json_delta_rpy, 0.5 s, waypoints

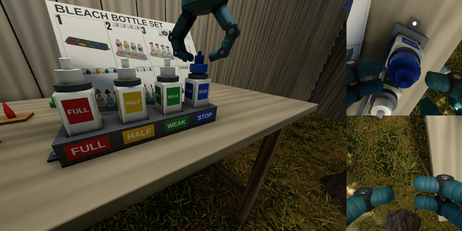R 358 -260 254, 1 1 -100, 94 34 1, 20, tips 0 -19 129, 12 18 131, -12 18 131. L 487 -58 141, 0 0 -100, -61 -79 0, 44, tips 0 31 129, 12 -29 130, -12 -30 130. Base. Head 0 25. Camera 188 0 147, 91 0 -42, 0 -100 0

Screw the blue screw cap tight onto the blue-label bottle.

{"right": {"position": {"x": 0.1, "y": 0.1, "z": 0.0}, "rotation": {"roll": 0.4, "pitch": 0.4, "yaw": 0.0}, "thumb": {"thumb_x": 0.0, "thumb_y": 0.1, "thumb_z": 0.0}, "index": {"index_x": 0.0, "index_y": 0.1, "index_z": -0.1}, "middle": {"middle_x": 0.0, "middle_y": 0.1, "middle_z": -0.1}}, "left": {"position": {"x": 0.8, "y": 2.0, "z": 0.9}, "rotation": {"roll": 0.1, "pitch": 0.1, "yaw": 64.9}, "thumb": {"thumb_x": 0.0, "thumb_y": -0.1, "thumb_z": 0.0}, "index": {"index_x": 0.0, "index_y": -0.4, "index_z": -0.1}, "middle": {"middle_x": 0.0, "middle_y": 0.3, "middle_z": -0.1}}, "base": {"forward": -0.2, "left": 0.4, "turn_left": -0.1}}
